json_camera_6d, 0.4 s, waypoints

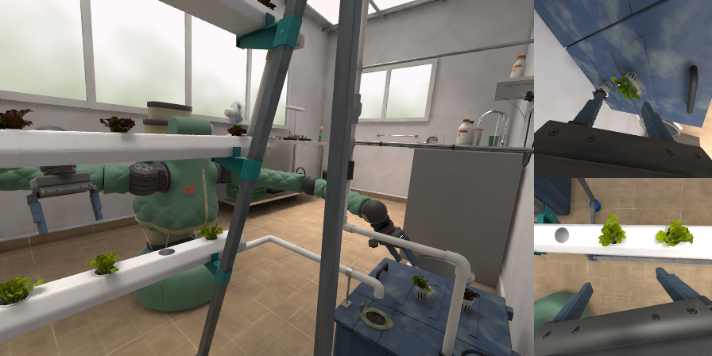R -493 111 612, 26 97 0, -45 12 -88, 110. L 501 296 870, 55 83 -1, -21 14 97, 66. Camera 549, 5 -99 -16
{"right": {"position": [-0.493, 0.111, 0.612], "rotation": [0.853, -0.228, -0.469, -0.454, 0.118, -0.883], "gripper": 0.110}, "left": {"position": [0.501, 0.296, 0.870], "rotation": [-0.808, 0.531, -0.254, -0.210, 0.144, 0.967], "gripper": 0.066}}

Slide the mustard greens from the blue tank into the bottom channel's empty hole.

{"right": {"position": [-0.493, 0.111, 0.613], "rotation": [0.853, -0.228, -0.470, -0.454, 0.118, -0.883], "gripper": 0.110}, "left": {"position": [0.504, 0.307, 0.873], "rotation": [-0.793, 0.605, 0.067, 0.066, -0.025, 0.998], "gripper": 0.066}}
